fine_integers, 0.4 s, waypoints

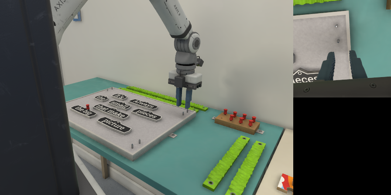R 121 -556 875, 0 0 -100, -97 -24 0, 26. Base. Camera -386 -16 1183, 75 -55 -36, -59 -81 0
12061,-55645,87451,-24703,19385,-31,2575,0,0,0

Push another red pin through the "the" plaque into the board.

-2,-67306,87087,-24737,19424,-24,2575,10,0,5
